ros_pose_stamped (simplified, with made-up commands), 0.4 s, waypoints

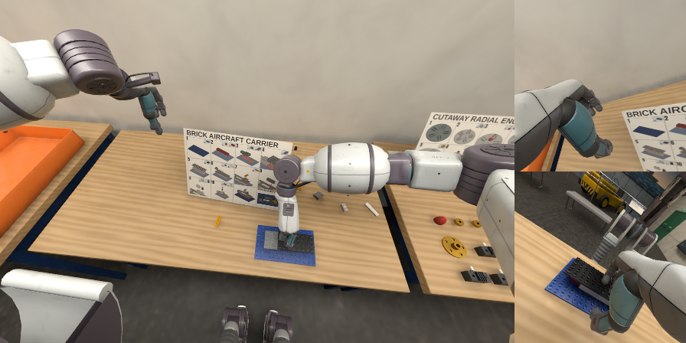R 373 -72 59, -3 0 -100, -100 -2 3, 38, tips 22 17 145, 23 97 143, 8 54 93. L 586 386 350, 0 0 -100, -93 -36 0, 69, tips 21 -13 153, 30 -103 155, 6 -102 154. Base. Camera 146 8 735, 58 7 -81, 12 -99 0
right_pose: {position: {x: 0.3725, y: -0.0725, z: 0.0587}, orientation: {x: 0.715, y: -0.699, z: -0.010, w: 0.011}}
right_gripper: {position: 0.0383}
right_thumb: {thumb_x: 0.0221, thumb_y: 0.0170, thumb_z: 0.1454}
right_index: {index_x: 0.0230, index_y: 0.0973, index_z: 0.1428}
right_middle: {middle_x: 0.0085, middle_y: 0.0542, middle_z: 0.0925}
left_pose: {position: {x: 0.5860, y: 0.3861, z: 0.3505}, orientation: {x: -0.823, y: 0.567, z: 0.000, w: 0.001}}
left_gripper: {position: 0.0686}
left_thumb: {thumb_x: 0.0213, thumb_y: -0.0132, thumb_z: 0.1532}
left_index: {index_x: 0.0300, index_y: -0.1026, index_z: 0.1547}
left_middle: {middle_x: 0.0057, middle_y: -0.1020, middle_z: 0.1544}
base: {forward: 0.0000, left: 0.0000, turn_left: 0.000}

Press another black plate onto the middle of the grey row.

right_pose: {position: {x: 0.3752, y: -0.0730, z: 0.0509}, orientation: {x: 0.712, y: -0.702, z: 0.003, w: -0.001}}
right_gripper: {position: 0.0395}
right_thumb: {thumb_x: 0.0213, thumb_y: 0.0165, thumb_z: 0.1461}
right_index: {index_x: 0.0213, index_y: 0.1009, index_z: 0.1489}
right_middle: {middle_x: 0.0085, middle_y: 0.0544, middle_z: 0.0919}
left_pose: {position: {x: 0.5884, y: 0.3863, z: 0.3499}, orientation: {x: -0.823, y: 0.567, z: 0.001, w: 0.001}}
left_gripper: {position: 0.0683}
left_thumb: {thumb_x: 0.0215, thumb_y: -0.0135, thumb_z: 0.1532}
left_middle: {middle_x: 0.0057, middle_y: -0.1017, middle_z: 0.1544}
